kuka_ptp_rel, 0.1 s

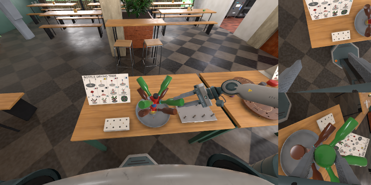R joints 77 84 -98 125 -59 38 -130, 445 -277 319, 16 75 -64, 50 50 71, 52. L joints -9 138 33 101 140 -94 32, 448 357 723, 0 0 -100, 0 -100 0, 128. Torso joints 877. Base. Camera 131 -6 818, 64 -4 -77, -7 -100 0

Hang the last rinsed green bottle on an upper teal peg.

R: PTP_REL {A1 -0.05, A2 -0.12, A3 0.02, A4 0.02, A5 -0.15, A6 -0.11, A7 0.17}
R: GRIP(37.6)
